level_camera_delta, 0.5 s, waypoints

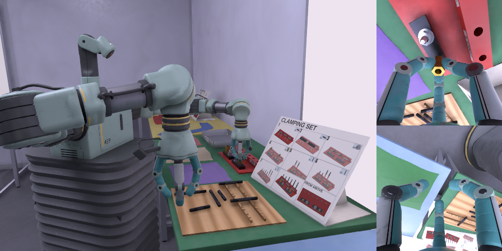R -30 276 579, 0 100 0, -9 0 100, 40, tips 0 -29 147, 24 14 147, -24 14 147. L 237 427 1264, -1 100 -1, 96 1 27, 13, tips 0 13 146, 14 -8 146, -13 -8 146. Base. Camera 486, -1 20 98, 100 3 0

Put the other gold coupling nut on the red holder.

R500500500500501500499t500500500i500500500m500500500 L500506500500500499497t500501500i500499500m500499500 B500500500
